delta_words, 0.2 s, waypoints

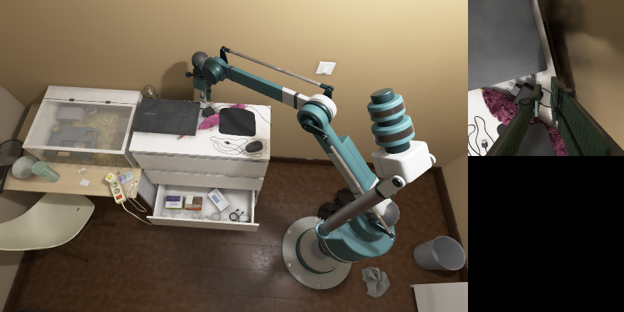R -151 1368 1032, 0 100 0, 35 0 94, 19. Camera 2437, 1 90 43, 100 -1 0

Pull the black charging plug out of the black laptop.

R left 1 down 12
